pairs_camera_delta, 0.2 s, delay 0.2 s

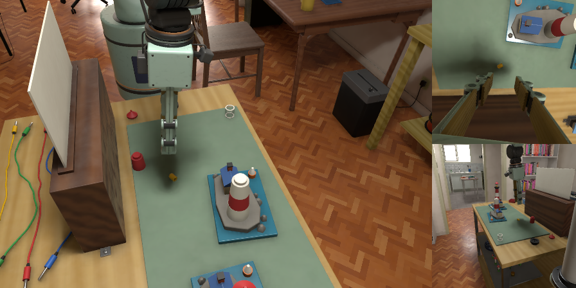R -112 -19 769, -11 75 65, 13 66 -74, 55. Camera 696, 0 -72 -69

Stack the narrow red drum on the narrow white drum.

position x=-73 y=-9 z=+63 rotation rx=+1.0 ry=-8.4 rz=-1.3
